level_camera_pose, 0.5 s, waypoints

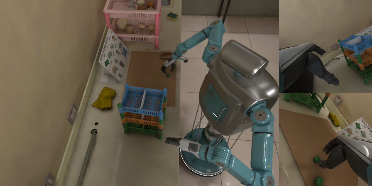R 148 1349 1162, 0 100 0, -95 0 -32, 37, tips 15 21 124, 21 73 126, 4 73 126. L 127 1023 416, -34 84 41, 89 43 -14, 96, tips 16 13 123, 21 -104 125, 4 -107 125. Base. Camera 1418, -5 81 58, 100 6 0
R537837540500600500405500468037t500500500i500500500m500500500 L532756354466584541589543486096t500500500i500500500m500500500 B500500500

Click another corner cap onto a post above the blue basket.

R537842540500600500405500468038 Li501499499
